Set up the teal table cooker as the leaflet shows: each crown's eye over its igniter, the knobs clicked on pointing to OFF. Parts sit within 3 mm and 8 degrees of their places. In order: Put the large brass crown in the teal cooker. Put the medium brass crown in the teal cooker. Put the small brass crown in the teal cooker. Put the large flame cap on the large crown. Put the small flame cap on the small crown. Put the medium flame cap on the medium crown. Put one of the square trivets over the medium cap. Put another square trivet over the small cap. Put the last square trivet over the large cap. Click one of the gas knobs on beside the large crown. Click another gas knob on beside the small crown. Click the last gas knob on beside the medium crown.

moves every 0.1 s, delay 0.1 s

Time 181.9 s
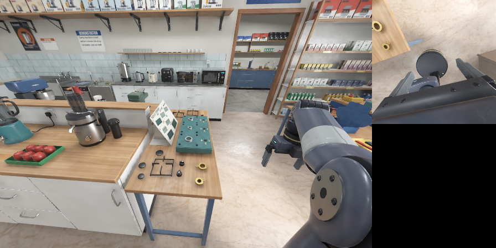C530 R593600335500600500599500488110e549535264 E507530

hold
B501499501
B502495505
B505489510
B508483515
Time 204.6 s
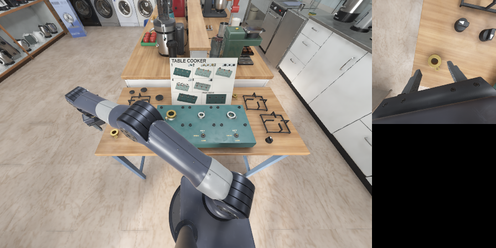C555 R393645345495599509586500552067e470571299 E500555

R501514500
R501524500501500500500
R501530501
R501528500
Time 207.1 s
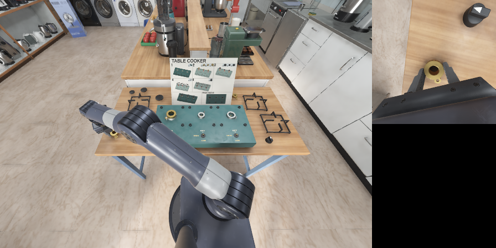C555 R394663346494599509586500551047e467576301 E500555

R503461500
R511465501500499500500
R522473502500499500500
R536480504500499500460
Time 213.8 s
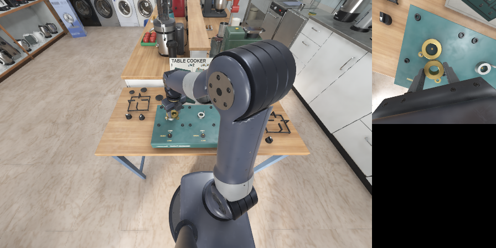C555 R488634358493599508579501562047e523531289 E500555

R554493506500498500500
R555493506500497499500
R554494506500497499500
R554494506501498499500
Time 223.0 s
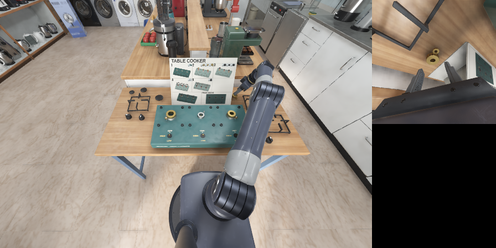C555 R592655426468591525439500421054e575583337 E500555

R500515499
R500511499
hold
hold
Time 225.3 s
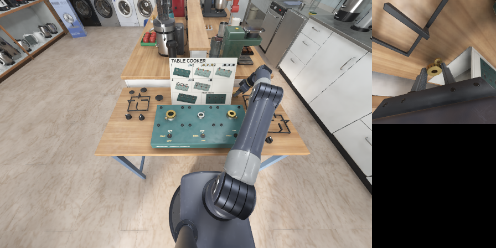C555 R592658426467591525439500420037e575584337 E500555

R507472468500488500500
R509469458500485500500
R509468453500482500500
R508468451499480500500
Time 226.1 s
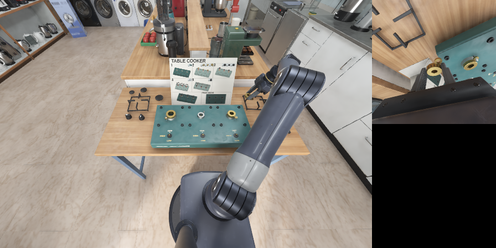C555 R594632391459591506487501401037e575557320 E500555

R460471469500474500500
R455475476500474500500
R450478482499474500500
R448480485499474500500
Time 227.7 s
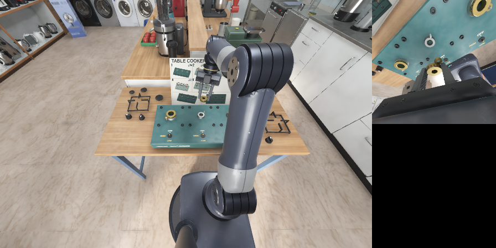C555 R523617366487591461595500468037e536538307 E500555

R501544499500488500500
R502534499501492500500
R502522499501495500500
R501511500
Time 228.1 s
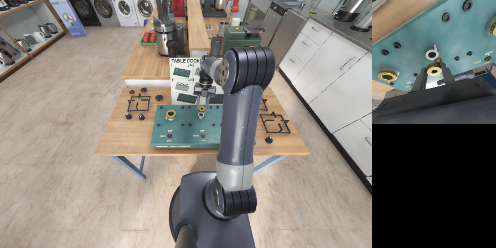C555 R523635366494591459599500485037e534542314 E500555

R500505499
R500502499
hold
hold
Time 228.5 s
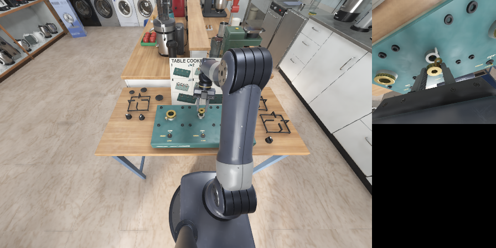C555 R523637366494591460599500485037e533543315 E500555

hold
hold
hold
R501499499
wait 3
R502505501
R502510502499500500500
R501511501
R501509499
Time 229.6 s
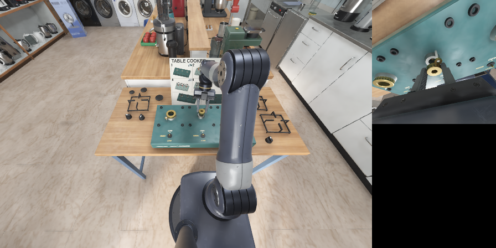C555 R523640367494591459599500485037e533544317 E500555

R501508498
R501507499
R500507500
R500506499
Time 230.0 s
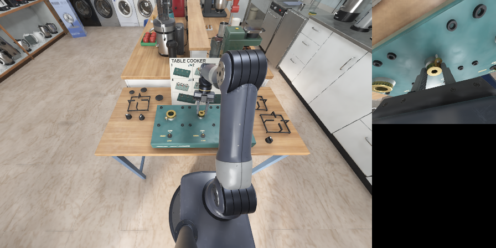C555 R523644367494591459599500485037e533546319 E500555

R500504499
hold
hold
R501502499500500500510
hold
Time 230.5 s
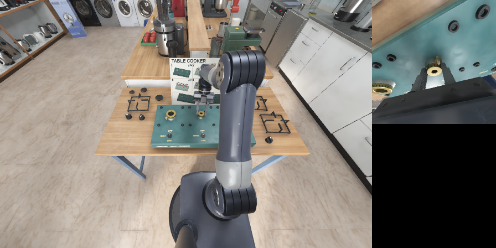C555 R523645367494591459599500485037e533546320 E500555

hold
hold
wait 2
R501491499
R501481499
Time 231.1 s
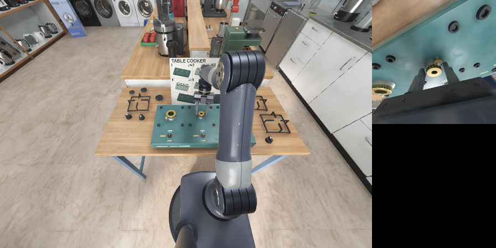C555 R523645367494591459599500485047e533547320 E500555

R500470499
R500465499
R501469498
R501479499
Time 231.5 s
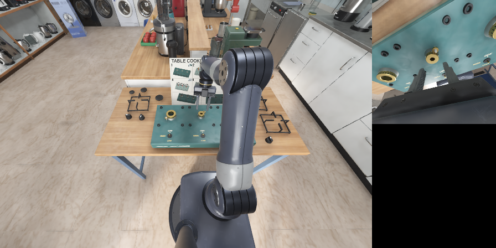C555 R523633367494591459599500485047e534543315 E500555

R500489499
hold
hold
hold
B500502500
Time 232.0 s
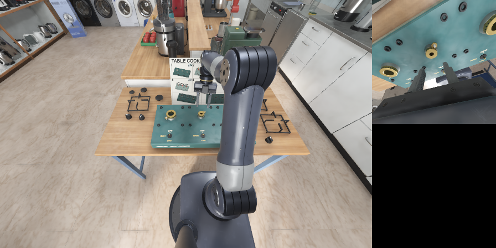C555 R523629367494591459599500485047e534542313 E500555

B501510500
B503520500
B504531500
B505540501
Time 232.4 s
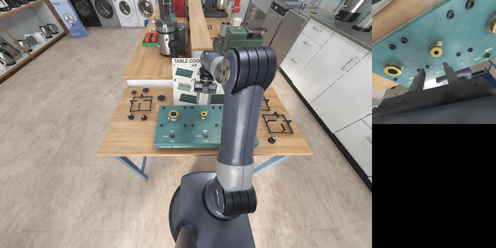C555 R523629367494591459599500485047e535542313 E500555

B506548501
B507555501
B507560500
B508564500
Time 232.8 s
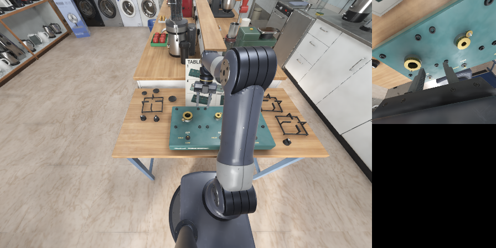C555 R523629367494591459599500485047e537542313 E500555

R500499499 B508566501
B508565501
B508565501
B507562501
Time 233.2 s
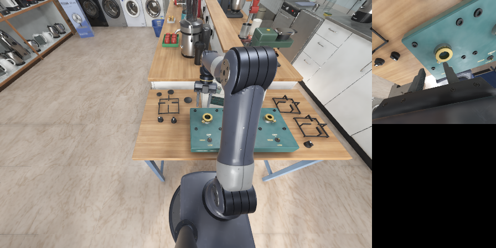C555 R523629367494591459599500485047e537542313 E500555

B507556500
B506548500
B505541501
B504533501
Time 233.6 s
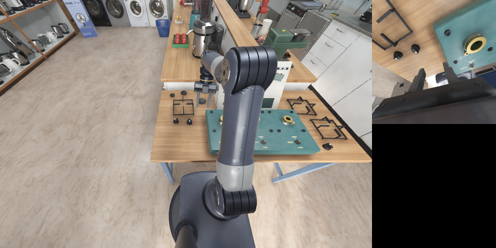C555 R524629367494591459599500485047e536542313 E500555

B503522500
B502511500
hold
hold
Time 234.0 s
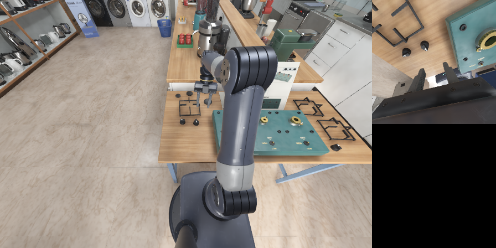C555 R524629367494591459599500485047e534542313 E500555

hold
hold
hold
hold
R504502508502499500529
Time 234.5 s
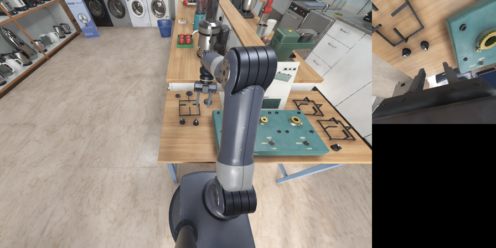C555 R523629367494591459599500485047e534542313 E500555

R508506519504499500500
R513510533508498499500
R518513545512496498500
R520515551515494498500
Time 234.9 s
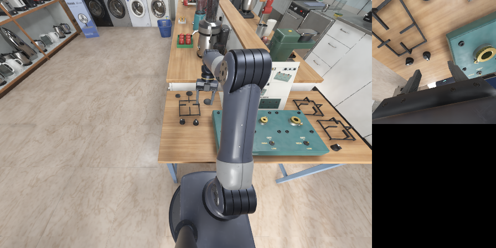C555 R527632378496594467599500488074e535545317 E500555

R520516553517494499500
R520516554518495499500
R520516551516495499500
R516514541512496499500
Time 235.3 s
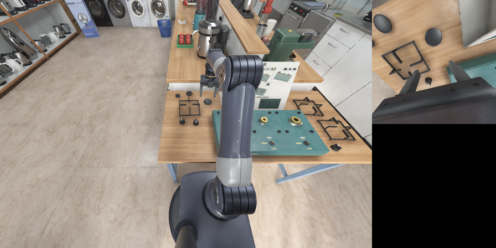C555 R536639401499599490600500496076e537552326 E500555

R511511528508497500500
R506508514505498500500
R502506504
R500504500
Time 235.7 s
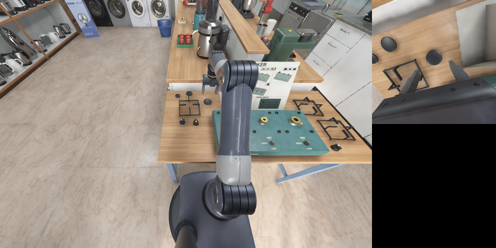C555 R540644411500600499600500500076e539558331 E500555

R500502499
hold
hold
hold
R501506499
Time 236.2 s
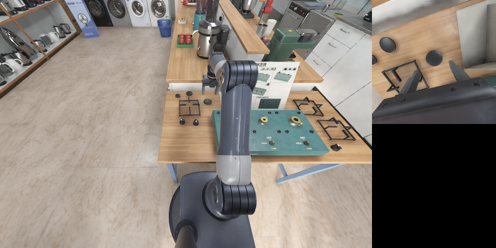C555 R540645411500600499600500500076e539559332 E500555

R501515499501501500500
R501525500
R501531499
R501530499
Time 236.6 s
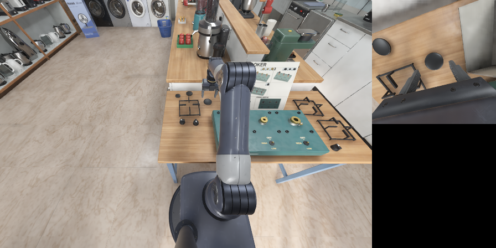C555 R540654412500600500600500500076e539561333 E500555

R500524499
R500517499
R500512499
hold
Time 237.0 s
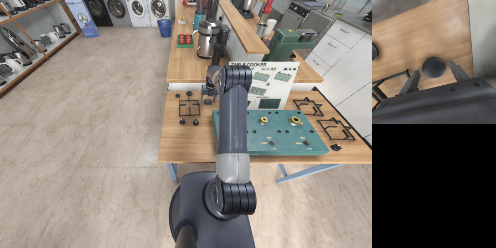C555 R540664412500600500600500500076e539565336 E500555

hold
hold
hold
R501500500500500501460
R501500500500500501460
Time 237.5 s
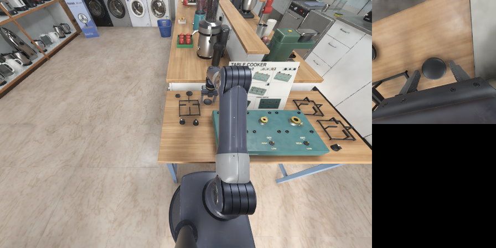C555 R540665412500600500600500500076e539565337 E500555

R500499499500500500460
R500499499501500500460
R500499499501500500490
R501499499500500500490
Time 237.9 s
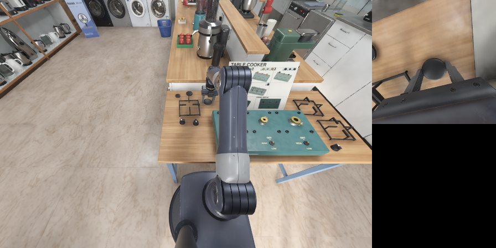C555 R540665412499600501600501500059e539565337 E500555

R501499499500500500490
hold
hold
R500499499
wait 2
R500490499
R500479499
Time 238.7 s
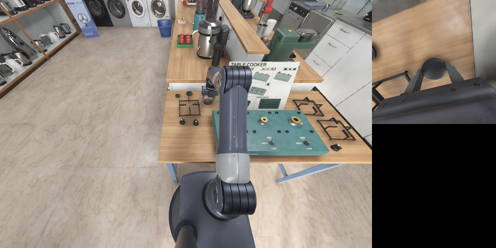C555 R540665412500600501600500500058e539565336 E500555

R500466499
R501457499500501500500
R501449500500502500500
R501446499499503500500
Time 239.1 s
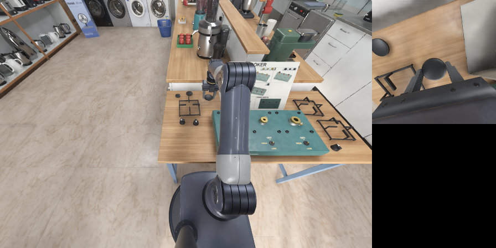C555 R540651412500600501600501499058e539560332 E500555

R500445499499503500500
R500445498500503500500
R500448495500503500500
R499452491500503500500
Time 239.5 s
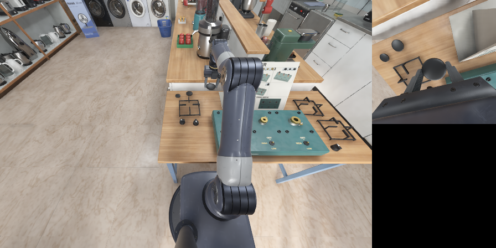C555 R540628412500600501600500494058e539554328 E500555

R498461482500503500500
R496474473500502500500
R494486462500503500500
R492496454499503500500
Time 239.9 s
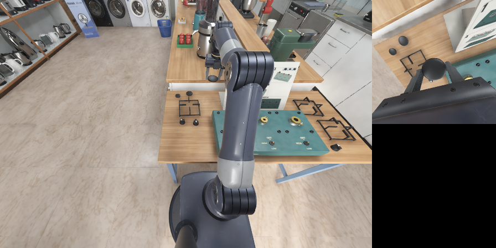C555 R539611404500600501600500490058e539546319 E500555

R492503448499503500500
R494507447500503500500
R498508447500504500500
R503509449499504500500
